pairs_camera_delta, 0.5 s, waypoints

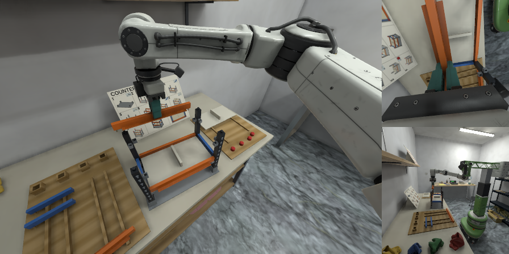R -121 -49 453, -3 74 67, 51 59 -63, 11. Base. Head -37 43. Camera 595, 0 -73 -68

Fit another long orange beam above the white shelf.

position x=+20 y=+0 z=+38 rotation rx=-0.2 ry=+0.9 rz=+1.1 grip=-11 | base forward=+0 left=+0 turn_left=+0.0 | head pan=+0.0 tilt=-0.2
